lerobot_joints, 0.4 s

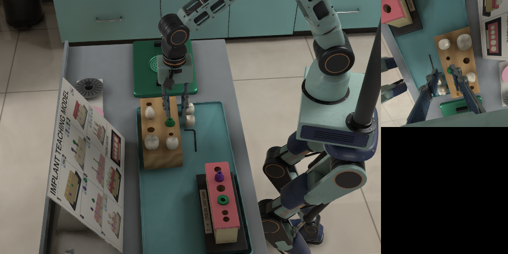R joints -14 23 19 97 -8 61 -72, 460 236 157, 0 0 -100, 95 30 0, 33. Torso joints 332. Camera 155 1427 1318, 15 -69 -71, -98 -21 0
{"j1.pos": -14.0, "j2.pos": 23.0, "j3.pos": 18.8, "j4.pos": 97.0, "j5.pos": -8.2, "j6.pos": 61.1, "j7.pos": -72.2, "grip.pos": 24, "t1.pos": 332.1}

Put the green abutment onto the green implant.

{"j1.pos": -11.5, "j2.pos": 26.9, "j3.pos": 17.4, "j4.pos": 97.6, "j5.pos": -9.6, "j6.pos": 56.6, "j7.pos": -75.2, "grip.pos": 24, "t1.pos": 332.2}
